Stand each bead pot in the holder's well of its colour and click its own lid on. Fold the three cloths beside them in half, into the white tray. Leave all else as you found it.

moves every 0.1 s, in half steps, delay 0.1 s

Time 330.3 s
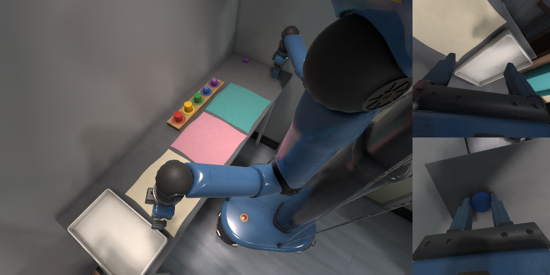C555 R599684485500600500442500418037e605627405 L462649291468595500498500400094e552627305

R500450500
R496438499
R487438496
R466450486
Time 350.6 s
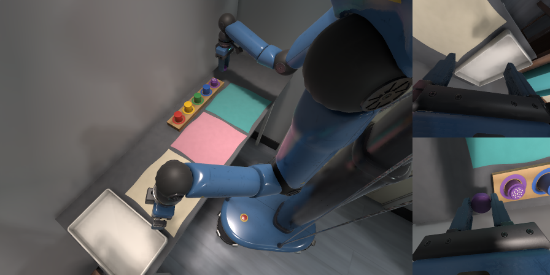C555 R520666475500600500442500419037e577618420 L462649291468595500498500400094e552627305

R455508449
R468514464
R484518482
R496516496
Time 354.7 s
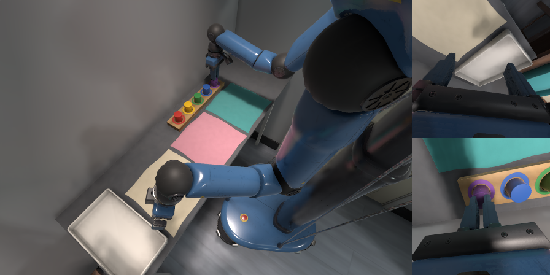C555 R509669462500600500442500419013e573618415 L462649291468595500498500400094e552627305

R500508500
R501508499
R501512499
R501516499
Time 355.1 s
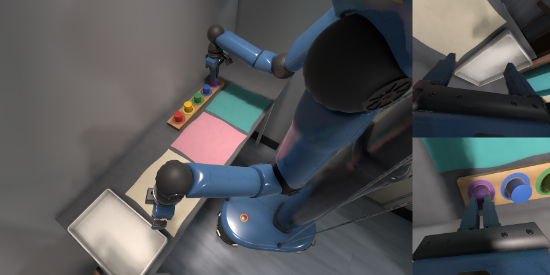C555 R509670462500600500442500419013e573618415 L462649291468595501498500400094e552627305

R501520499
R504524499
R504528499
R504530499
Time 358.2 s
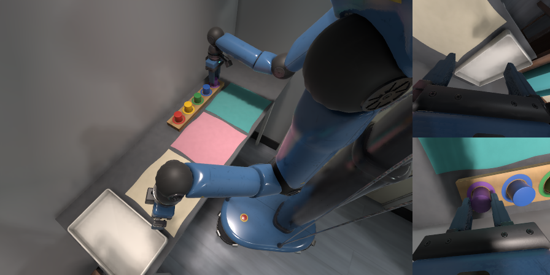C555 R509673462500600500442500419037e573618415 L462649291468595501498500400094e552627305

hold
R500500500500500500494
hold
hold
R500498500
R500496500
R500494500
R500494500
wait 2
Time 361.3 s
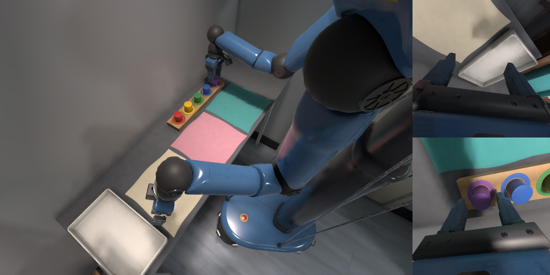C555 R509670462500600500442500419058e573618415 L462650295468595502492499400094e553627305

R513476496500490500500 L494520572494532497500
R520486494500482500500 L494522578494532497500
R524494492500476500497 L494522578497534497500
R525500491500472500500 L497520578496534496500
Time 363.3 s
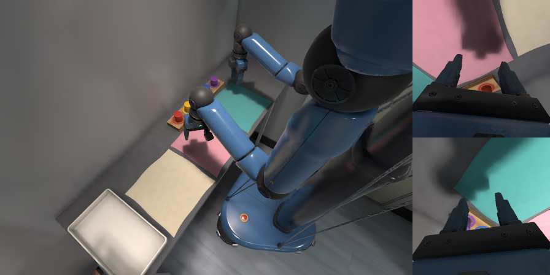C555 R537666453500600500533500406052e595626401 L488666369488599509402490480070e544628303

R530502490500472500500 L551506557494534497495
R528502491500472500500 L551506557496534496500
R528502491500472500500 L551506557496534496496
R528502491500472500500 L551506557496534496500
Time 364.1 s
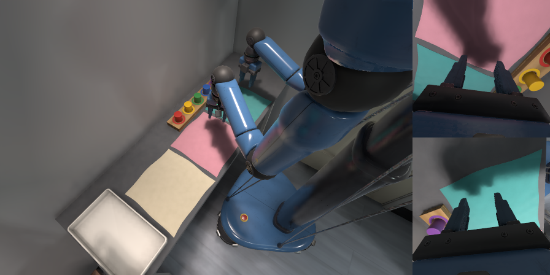C555 R549667449500600500570500429049e604628393 L511668394496600505406495533053e539626318

R515516495500482500500 L548508554496532496497
R514526494500490500500 L540514545494530497500
R513536496 L532522533497524497500
R508538497 L520532522499514499500
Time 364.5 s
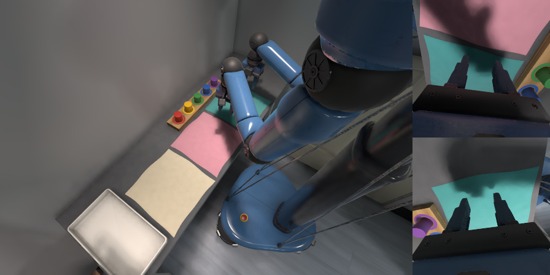C555 R553672448500600500580500440046e607628390 L522671406499600500417499555046e538624328

R503536497 L512540514
R501526499 L504534507
R500516500 L501522501
L500510500
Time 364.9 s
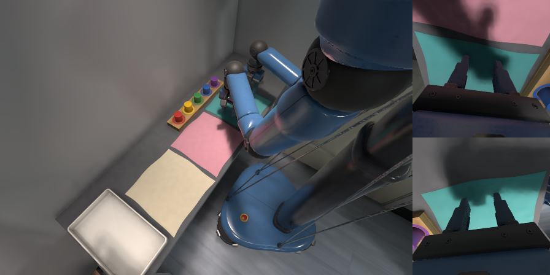C555 R554679447500600500580500440046e608628389 L525679409500600499420500560046e538623331

hold
hold
R500500500
hold
R500502500 L501502499
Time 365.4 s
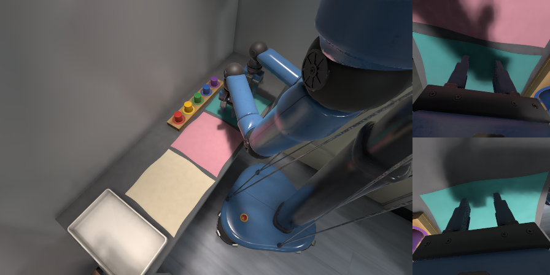C555 R554680447500600500580500440046e608628389 L525680410500600500420500560046e539623331

R500508500 L501508499
R500514500 L500514500
R500518500 L500518500
R497516500 L500516500
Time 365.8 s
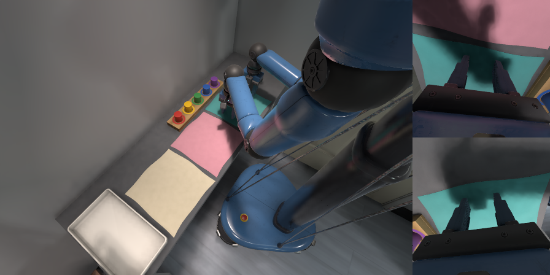C555 R554682447500600500580500440046e608628389 L525682409500600500420500560046e539623331

R497512500 L501514499
R500508500 L500510500
R500506500 L500506500
R500504500
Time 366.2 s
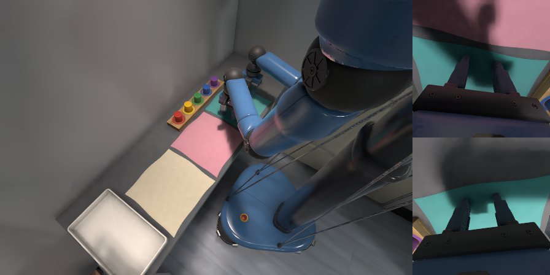C555 R553685447500600500580500440046e608628389 L525685409500600500420500560046e539623331

L501502499
hold
hold
R500502500
R500502500500500500493 L500502500500500500494
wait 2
R500502500500500500504
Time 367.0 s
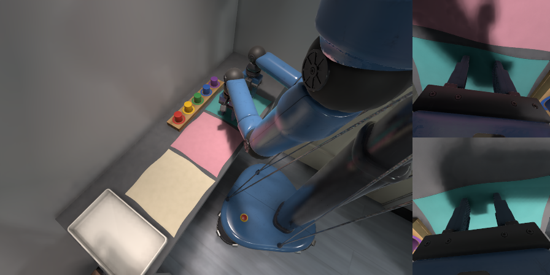C555 R553685447500600500580500440046e608628389 L525685409500600500420500560046e539623331

hold
hold
R500502500500500500494 L500502500500500500494
hold
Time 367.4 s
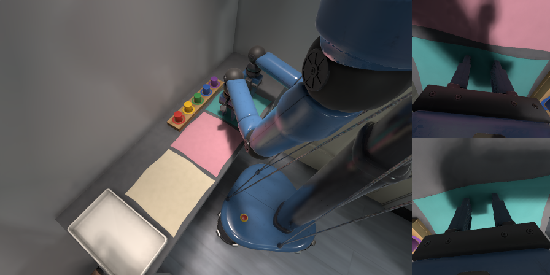C555 R553685447500600500580500440040e608628389 L525685409500600500420500560041e539623331

hold
hold
R500502500499500501494 L500502500500500500493
hold
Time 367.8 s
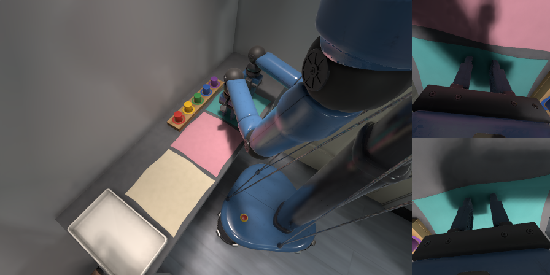C555 R553685447500600500580500440034e608628389 L525685409500600500420500560035e539623331

R500502500500500500500
hold
hold
R500502500500500500493 L499502501500500500494
hold
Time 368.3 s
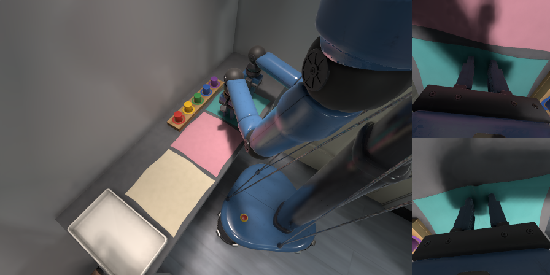C555 R553685447500600500580500440029e608628389 L525685409500600500420500560029e539623331

hold
hold
R500502500500500500494 L500502500501500499494
hold
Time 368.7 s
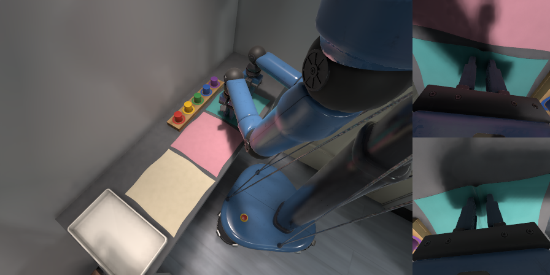C555 R553685447500600500580500440022e608628389 L525685409500600500420500560023e539623331

L499502499500500500500
R500502500500500500494 L499502499500500500494
hold
hold
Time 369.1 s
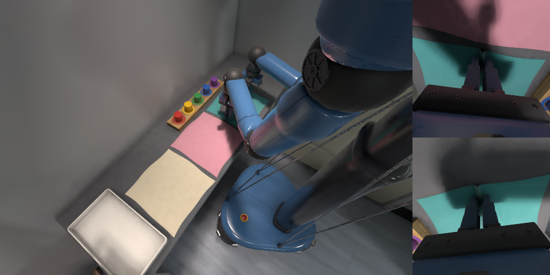C555 R553685447500600500580500440012e608628389 L525685409500600500420500560012e539623330

hold
R500502500500500500496 L500502500500500500496
hold
L500502500500500500497
hold
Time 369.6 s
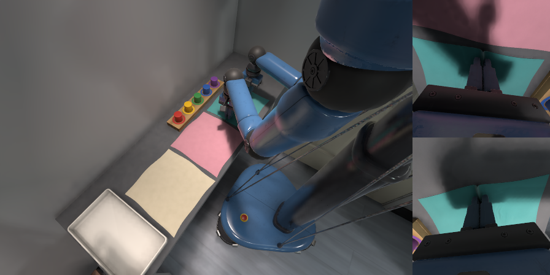C555 R553685447500600500580500440006e608628389 L525685409500600500420500560007e539624330

R500502500500500500495
hold
hold
hold
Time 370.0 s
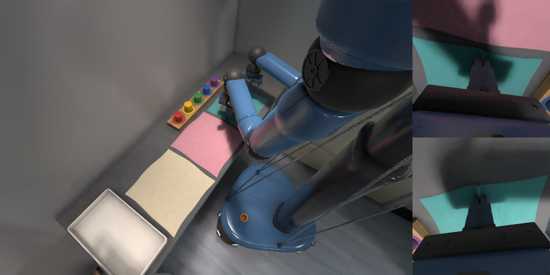C555 R553685447500600500580500440002e608628389 L525685409500600500420500560003e539624330

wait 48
R500500500 L500500500
R500496500 L500496500
R500490500 L500490500
R500484500 L500484500
R500478500 L500478500
R500474500 L500474500
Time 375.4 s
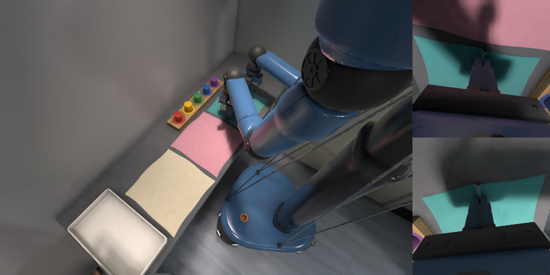C555 R553683447500600500580500440002e608628389 L525683409500600500420500560003e539624330

R500468500 L500468500
R500464500 L500464500
R500462500 L500462500
R500462500 L500460500
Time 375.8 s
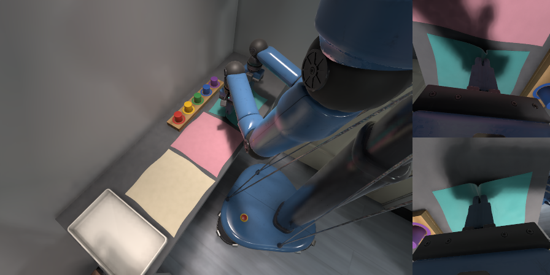C555 R553677447500600500580500440002e608628389 L525677409500600500420500560003e539624330

R500460500 L500460500
R500460500501500501500 L500462500500500503500
R500462500503500506500 L499462501503500506500
R500462500504500507500 L500460500504500507500
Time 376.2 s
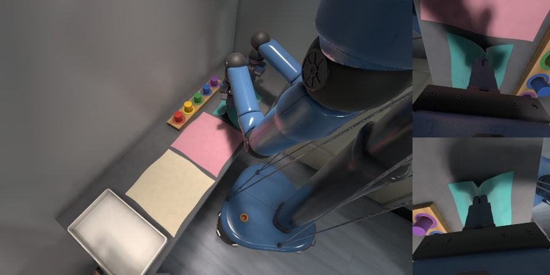C555 R553668447499600501580501440002e607628390 L525668409499600501420499560003e539623331

R500462500506500508500 L500460500506500508500
R501462499507500510500 L500460500507500510500
R500460500507500510500 L500462500509500511500
R499460501509500511500 L499462501509500511500
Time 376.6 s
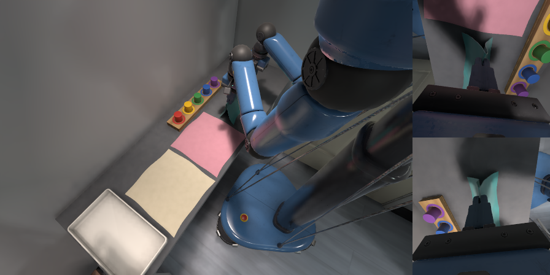C555 R553659447493600505579509440002e608628389 L525659409493600505421491560003e539624330

R499462501509500511500 L499462501509500511500
R499464501509500511500 L497464500509500511500
R496468501509500511500 L497468500506500511500
R496472501509500511500 L497470503506500511500
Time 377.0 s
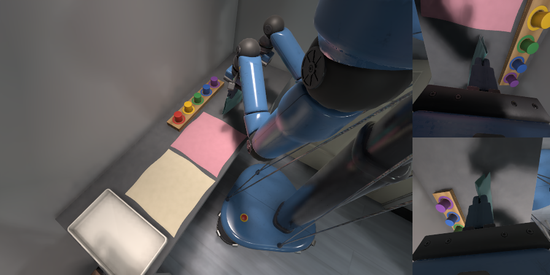C555 R553651448484598512578519441002e610627387 L524651410485598512422480559003e541624329

R499476501507500510500 L497476503507500510500
R499482501504500507500 L499482501507500507500
R499488501504500504500 L499488501504500504500
R499494501503500503500 L499494501
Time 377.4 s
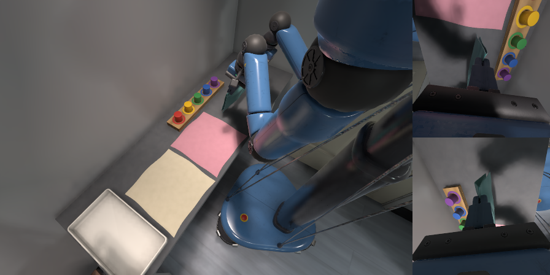C555 R552645448478596517576528442002e611627385 L524645410478596517424472558003e542624328

hold
R500498500 L500498500
hold
L500500500501500501500
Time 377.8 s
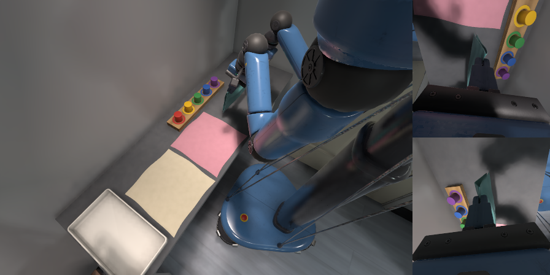C555 R552645448476596518576530442002e612627385 L524644410477596518424471558003e542624328

hold
hold
hold
hold
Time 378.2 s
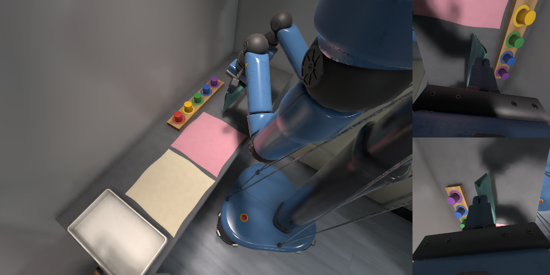C555 R552644448476595518576530442002e612627385 L524644410476595518424470558003e542624328

hold
hold
hold
hold
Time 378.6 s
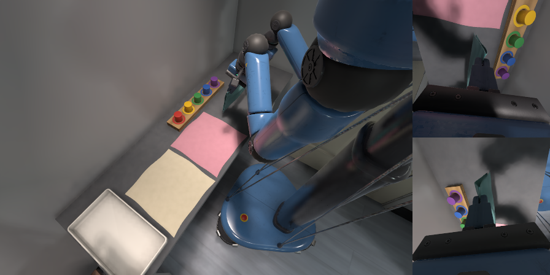C555 R552644448476596518576530442002e612627385 L524644410476595518424470558003e542624328

hold
B500500502
B500501508
B501502518
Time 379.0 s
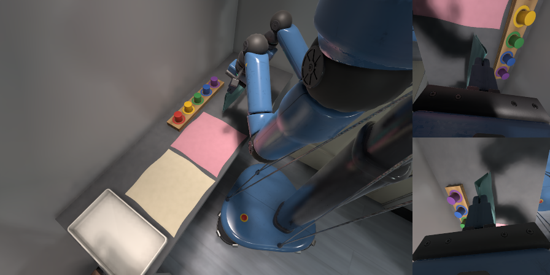C555 R552644448476595518576530443002e612627385 L523645410476595518424470557003e542624328

L499498499 B502504528
B503505537
B504506546
B504507554
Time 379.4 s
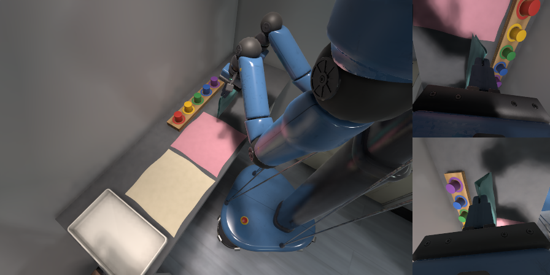C555 R539644443475595515581530450002e606627385 L515644402475595516419470550003e541624323

B505508560
B505509566
B505509571
B505510575
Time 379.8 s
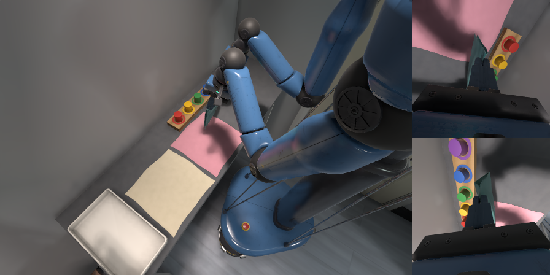C555 R516645429472596510590530467002e593627386 L500644384472595511410470533003e540624313

B506511578
B506511579
B505510578
B505510576
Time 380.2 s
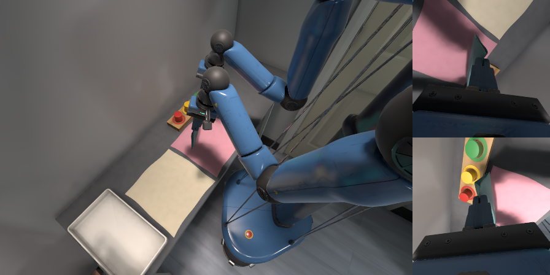C555 R491645405471596503595530489002e577627382 L486644358471596504405470511003e543624299

B505510573
B505509569
B505508565
B505508559
